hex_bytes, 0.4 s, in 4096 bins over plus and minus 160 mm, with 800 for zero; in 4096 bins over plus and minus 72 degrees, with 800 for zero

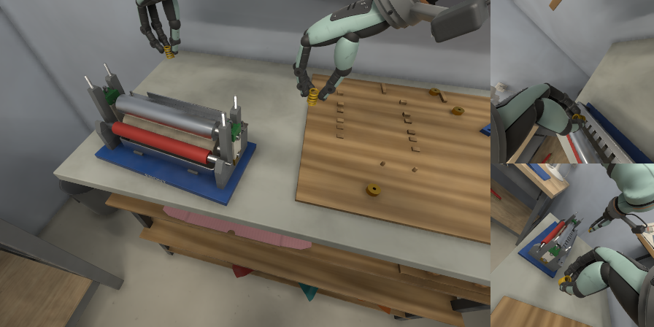R 100 185 280, 0 100 0, -86 0 51, 9, tips 13 28 105, 18 51 106, 4 48 105. L -140 187 422, 1 100 0, 86 -1 -50, 10, tips 13 -26 105, 18 -48 105, 3 -49 105. Base. Head 0 34. Camera 400, 0 78 62, 100 0 0

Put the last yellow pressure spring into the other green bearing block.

8118117FB8037FE800E7280080080080280E7F78008008007F07F0807800800800FFF80C7BE7E47F48217F580C80B7F8861B2B8DC800800
